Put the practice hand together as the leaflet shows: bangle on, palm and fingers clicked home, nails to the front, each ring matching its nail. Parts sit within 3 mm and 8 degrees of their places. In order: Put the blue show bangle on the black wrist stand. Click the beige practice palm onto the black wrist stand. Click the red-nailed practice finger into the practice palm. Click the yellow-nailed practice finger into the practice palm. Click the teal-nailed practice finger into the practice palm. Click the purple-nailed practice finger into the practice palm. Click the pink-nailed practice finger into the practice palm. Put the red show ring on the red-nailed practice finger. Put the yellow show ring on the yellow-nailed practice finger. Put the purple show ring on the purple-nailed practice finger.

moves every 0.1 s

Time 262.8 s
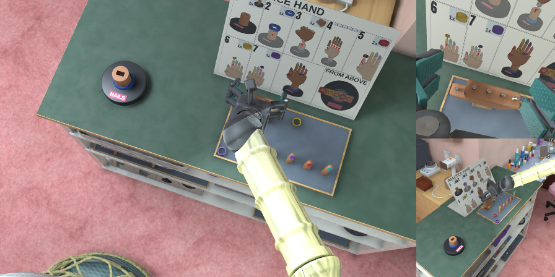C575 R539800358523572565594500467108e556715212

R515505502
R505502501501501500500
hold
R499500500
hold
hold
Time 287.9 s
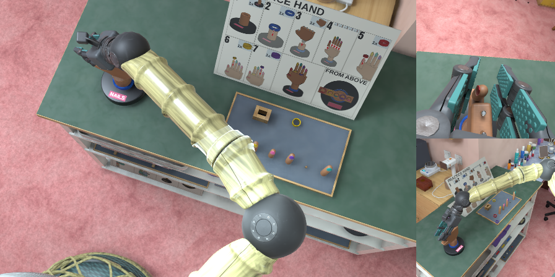C575 R430793386442573537555500584027e535733270

R499500499500486500500
R499500499500488500500
R500500500500493501500
hold
hold
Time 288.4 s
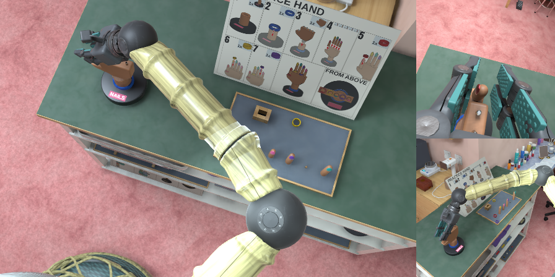C575 R429793386435572525536501593027e538743274

hold
R499500500500500500480
hold
hold
R500500500
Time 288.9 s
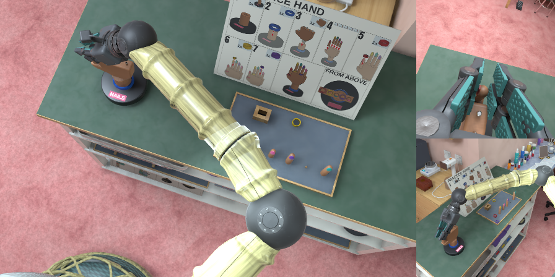C575 R429793386435572525536500593016e538743274

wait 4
R500504500
R500508500
R500511500
R499513501
hold
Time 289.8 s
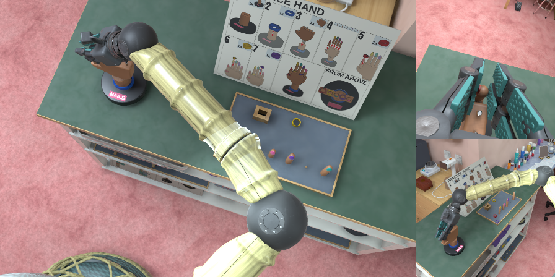C575 R429793386435571526537499593016e538744274

hold
hold
R499509500
R499505500
R500503500
R500502500
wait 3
R500500500
R500498500
hold
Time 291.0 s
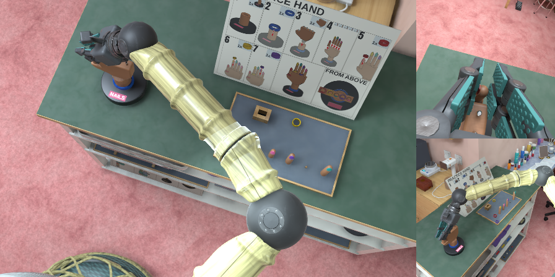C575 R429793386435572526536500593016e538743274

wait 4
R500496500
hold
hold
hold
R499497499
R499498499500500500510
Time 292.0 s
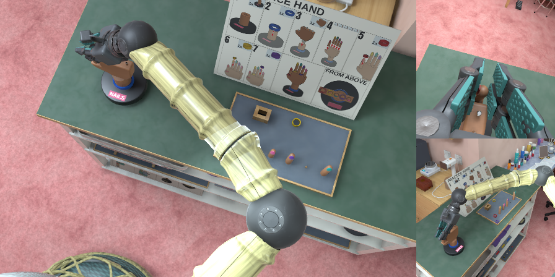C575 R429793386435572525537500593016e538743274

hold
hold
R501502500499500500500
R501502500
R504497498
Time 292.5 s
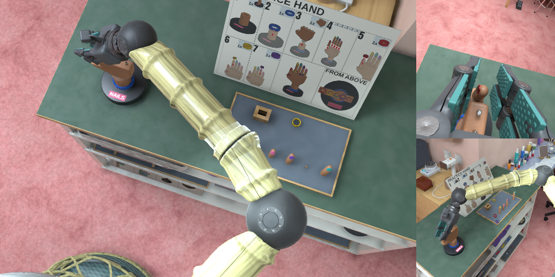C575 R430792386435572525537500593026e538743274

R510491495e505494492
R522487490500501500500
R533487486500502500500
R542488482500503500500
R545491479500505500500
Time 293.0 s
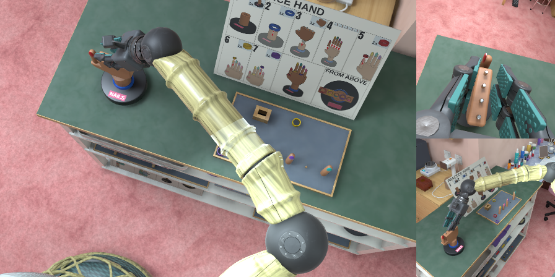C575 R446786379437572528541500591026e546741263

R547496478499507500500e527495460
R548501477499508500500e525496459
R546506478500508500500e524499458
R547510477500509500500
R546512477499510499500
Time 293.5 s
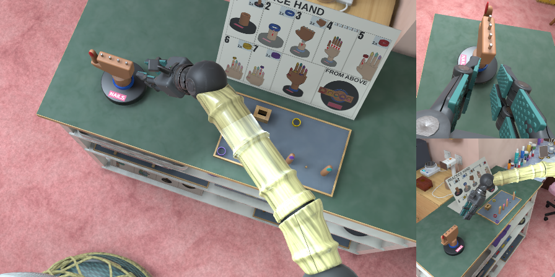C575 R473789366442572538555500583026e561740239

R545514477499511499500
R544515477499511500500
R544515477500511500500
R545514477500512499500
R545514476499512499500e510500458
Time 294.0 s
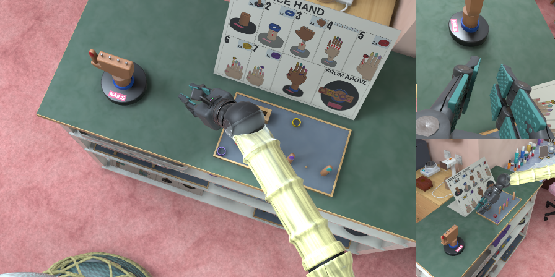C575 R498797353452572550572500569026e570742215

R544515477499511500500e509502460
R545515477499511500500
R546515477500511499500
R545515476500511499500
R542514477499511499500
